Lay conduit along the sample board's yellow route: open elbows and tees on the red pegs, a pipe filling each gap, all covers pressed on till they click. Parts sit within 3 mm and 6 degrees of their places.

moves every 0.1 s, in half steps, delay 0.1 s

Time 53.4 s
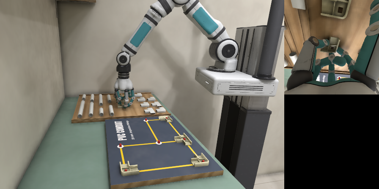C516 R478587503500600500584500445030t500477646i611464630m513518647r486518647l520506593e544447505

R506448494500514500500
R513438487500530500500
R520452473500552500500
R527476464500570500500
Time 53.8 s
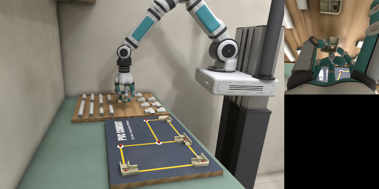C516 R479577501500600500577500436030t500477646i611464630m514518647r486518647l520506593e550442505

R527490460500578500500
R527496460500580500500
R529498460498582500500
R529498460498582500500
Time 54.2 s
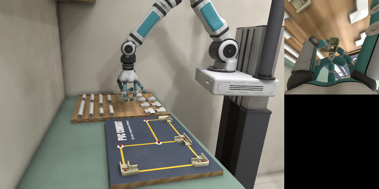C516 R484574493500600500530501405030t500477646i611464630m514518647r486518647l520506593e555438501

R529498460500580500500
R529500460500580500500
R529498460498580500500
R529498460498580500500
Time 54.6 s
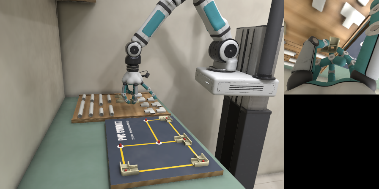C516 R490574483499600501468500405030t500477646i611464630m514518647r486518647l520506593e559437497

R527498460498582500500
R529498460498582500500
R529498460498580500500
R529498460500580500500
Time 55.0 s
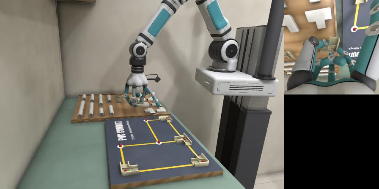C516 R496574474499600500419499441030t500477646i611464630m514518647r486518647l520506593e562435493

R529498462500580498500
R529498462498580500500
R529498460498580500500
R527500460498578500500
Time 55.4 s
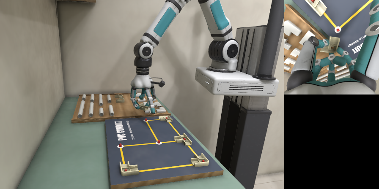C516 R503574465500600500400500499030t500477646i611464630m514518647r486518647l520506593e565434490

R524508468498568500500
R520518475500552500500
R513528485500532500500
R506532494498516500500
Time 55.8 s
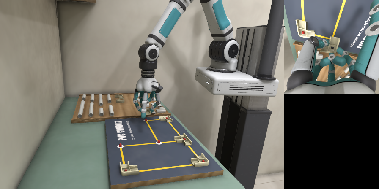C516 R508577457500600500412500548030t500477646i611464630m514518647r486518647l520506593e565435486

R504522500498506500500
hold
hold
hold
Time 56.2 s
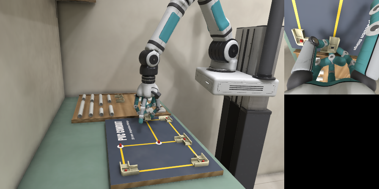C516 R508581456500600500416500554030t500477646i611464630m514518647r486518647l520506593e562437484

R502506502500500502500
R502512502500500504500
R502514502498500504500
R502510502
